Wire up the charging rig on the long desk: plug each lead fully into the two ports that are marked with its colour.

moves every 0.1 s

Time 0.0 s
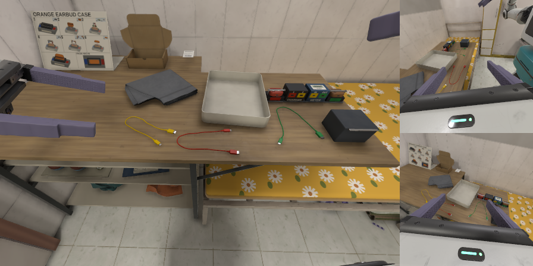C547 R570519313478550584597503524128e637538251 L454551314590537523527494404128e373566238 E492547

hold
B500500498
B500500493
B500500486
B500500479
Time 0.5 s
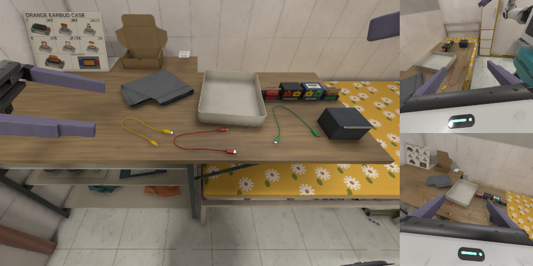C547 R570518313478550584597503524128e637538252 L454551314590537523527494404128e373566237 E492547

B500500471
R501500500 L501500500 B500500465
B500500459
B500500453
R500500499 B500500446
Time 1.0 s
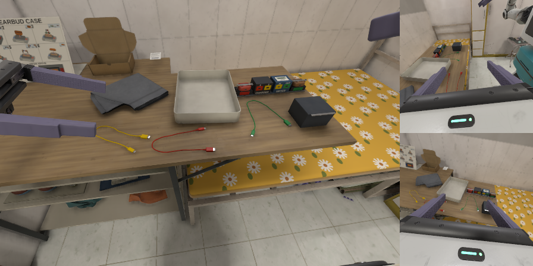C547 R570518313478550584597503524128e636538254 L454551314590537523527494404128e373566235 E492547

B500500441
B500500437
B500500433
L500500501 B500500428
R501500500 B500500425
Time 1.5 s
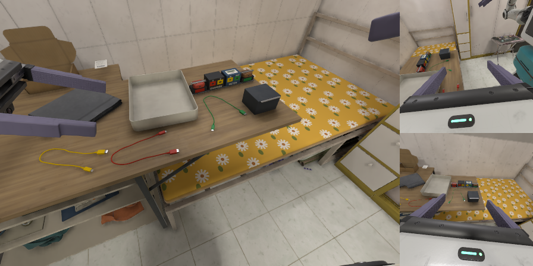C547 R570519313478550584597503524128e636539255 L454551315590537523527494404128e372566234 E492547

L501500500 B500500422
B500500420
B500500418
B500500417
B500500417
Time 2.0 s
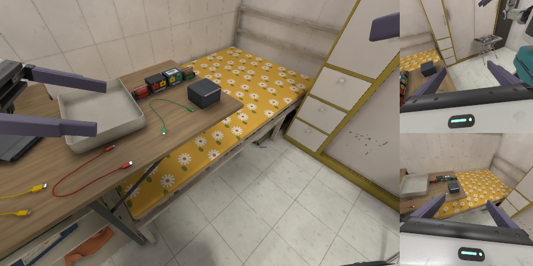C547 R570519313478550584597503524128e636539255 L455551314590537523527494404128e372566234 E492547

B500500418
B500500418
B500500419
B500500422
B500500425
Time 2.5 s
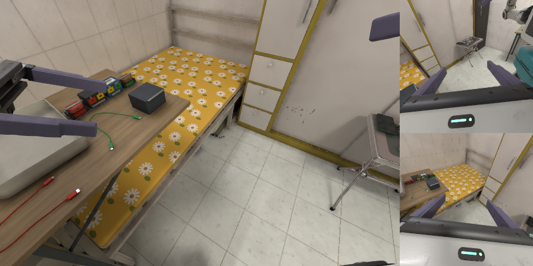C547 R570519313478550584597503524128e636539255 L455551315590537523527494404128e372566235 E492547

B500500428
B500500431
B500500435
B500500440
B500500446
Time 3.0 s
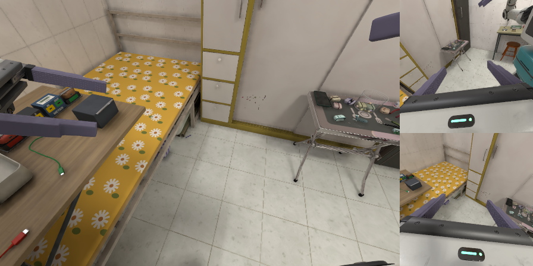C547 R570519313478550584597503524128e636539254 L455551315590537523527494404128e373566236 E492547

L499500500 B500500451
R499500500 B500500457
B500500463
B500500470
B500500477
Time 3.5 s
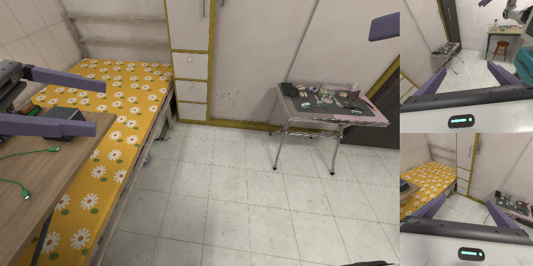C547 R570519313478550584597503524128e637539252 L454551315590537523527494404128e373566237 E492547

R500500501 L499500499 B500500484
R499500501 B500500491
B502500497
B510500500
B522500500
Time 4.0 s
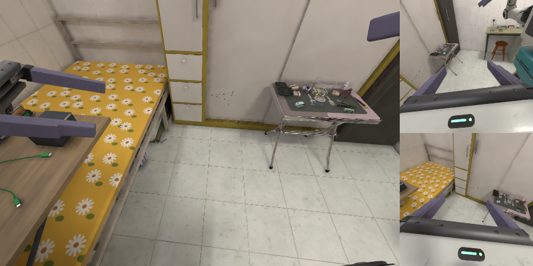C547 R570518313478550584597503524128e637538250 L454551314590537523527495404128e373566237 E492547

B534500500
B545500500
B554500501
B559500501
B562500500
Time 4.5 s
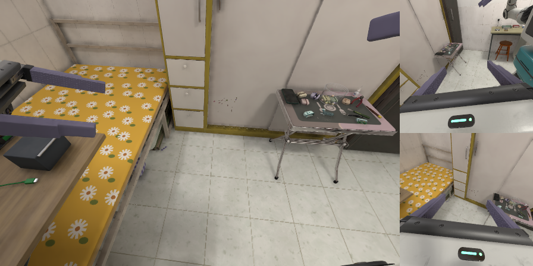C547 R570519313478550584597503524128e638538247 L454551314590537523527494404128e373566234 E492547

B562500500
B560500500
B554500501
B546500500
L500499499 B537500500
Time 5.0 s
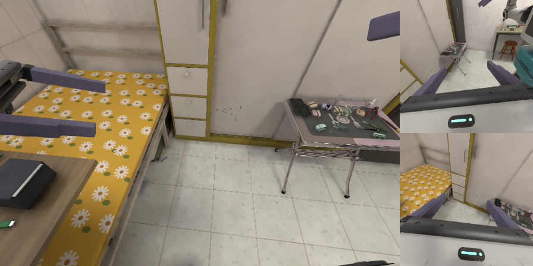C547 R570519313478550584597503524128e638538248 L454551314590537523527494404128e373566235 E492547

B525500500
B512500500
B503500502
B501500508
B503500516
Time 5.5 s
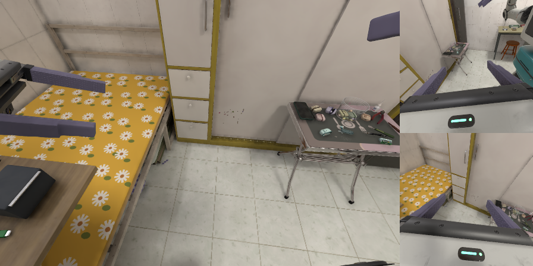C547 R570518313478550584597503524128e637538250 L454551314590537523527495404128e373566239 E492547

B506500524
R499500501 L499500500 B508500532
B510500539
B512501545
B513501552
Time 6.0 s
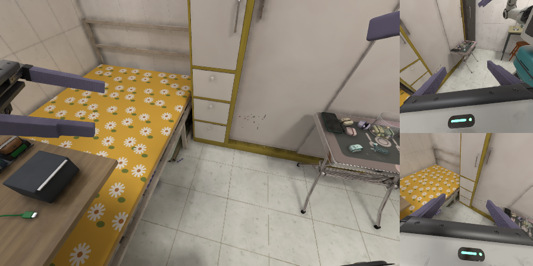C547 R570519313478550584597503524128e638538247 L454551314590537523527495404128e373566240 E492547

R499500501 L499501500 B514501558
B515501563
B517501568
B518501572
B518501576
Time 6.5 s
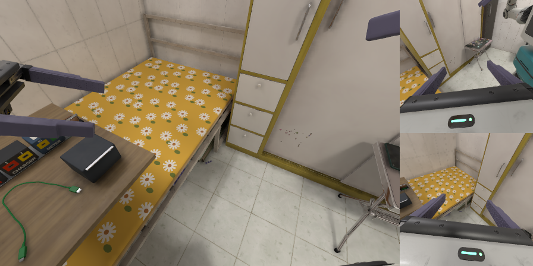C547 R570519314478550584597503524128e638538245 L454551314590537523527494404128e374565240 E492547

R499500500 B518501579
B519501580
B520502581
B520502582
L499500500 B519502582
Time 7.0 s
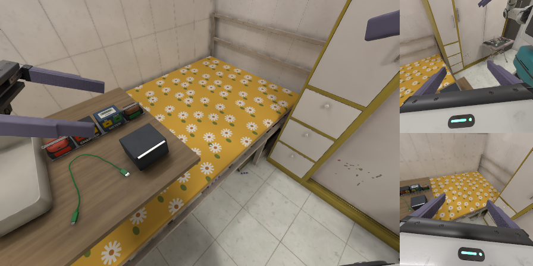C547 R570519314478550584597503524128e639537245 L454551314590537523527494404128e374565240 E492547

B519501581
B519501579
B518501576
B517501572
B517501569
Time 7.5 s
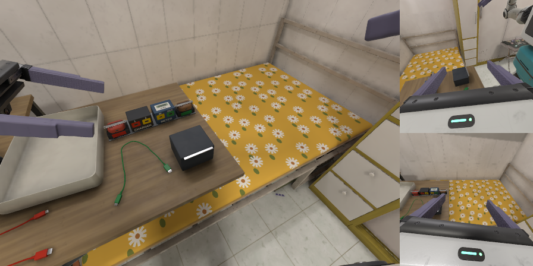C547 R570519314478550584597503524128e638537246 L454551314590537523527495404128e374565240 E492547

B516501564
B514501559
B512501553
R501499499 L501500499 B511501547
R501500499 L501500500 B510500539
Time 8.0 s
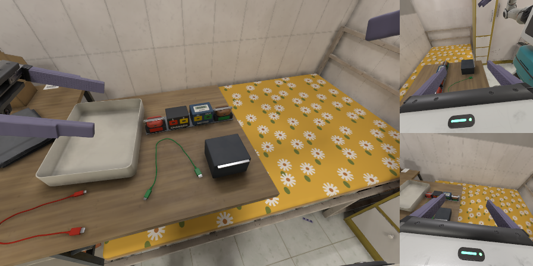C547 R570518314478550584597503524128e638538248 L454551314590537523527495404128e373566239 E492547

B508500532
B506500525
B504500518
R501500499 L501500500 B502500510
hold
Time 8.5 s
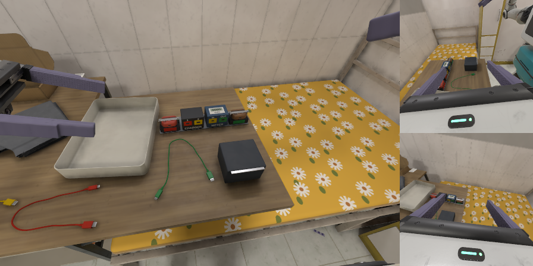C547 R570519313478550584597503524128e637538250 L454551314590537523527494404128e373566238 E492547

hold
hold
hold
E501501
E516506
E541515
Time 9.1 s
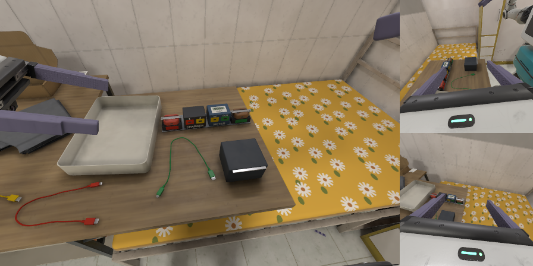C548 R573518311481550585598503520128e638538246 L457551316591537520524494403128e373565242 E494548

E564524
E571527
E555521
hold
hold
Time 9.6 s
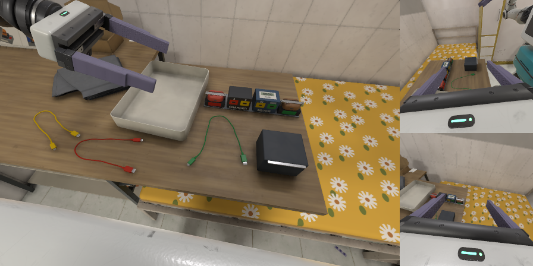C554 R593516289506550586600503492128e637536208 L483549326593537493495494400128e382563279 E510554

hold
hold
hold
hold
R507517508497497495460
R513535515494494490460
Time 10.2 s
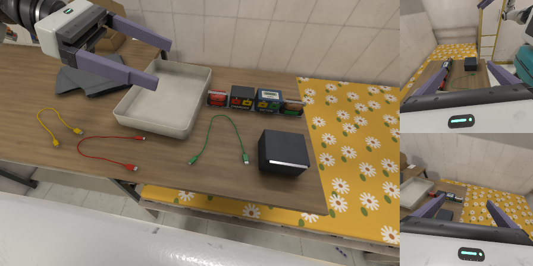C554 R595521290506552585600497494128e637539209 L484549327593537493494495400128e382563281 E511554

R516543519492492488460
R516543518492492487500
R515543518492492487500
R514542518492491487460
R512540517491490487460
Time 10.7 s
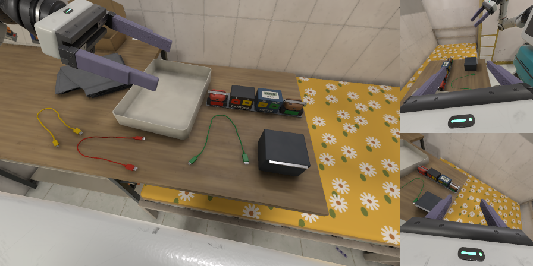C554 R603545301506563577596474513088e633560216 L484549326593537493494494400128e382563280 E511554

R509536515491489487460
R505531513492489487460
R501527512492489487460
R498523510491488488471
R496520509491487489500
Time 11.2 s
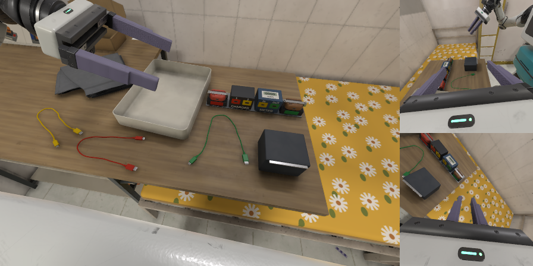C554 R604561307507574567581457539027e633558213 L484549326593537493494494400128e382563280 E511554

R494517508492487489500
R493515507492487490500e505474507
R491513506491487490500e503491518
R490512505491486490500e498507530
R488511505492486491500
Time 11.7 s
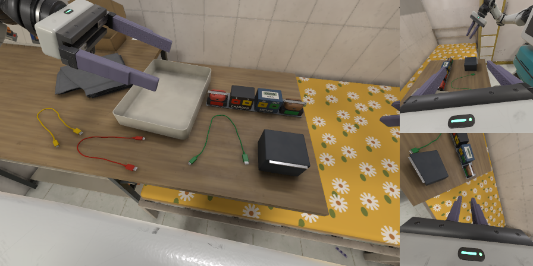C554 R600568311507583556558452565027e635550220 L484549326593537493494494400128e382563280 E511554

R487511505491486491500
R486509504491485491500
R486508504492485492500e495497525
R486508503492485493500e497489520
R486507503491485493500e497487521
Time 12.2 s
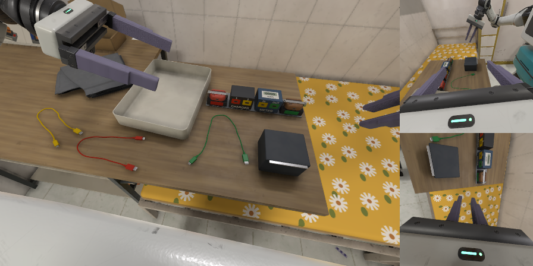C554 R592573313506590543529457585027e632552236 L484549327593537493494495400128e382563281 E511554

R485506503491485493500e497485521
R485506503492484494500e495486520
R485505502492484495500e496487517
R484505502491484495500e494485520
R483504502491484495500e495484518
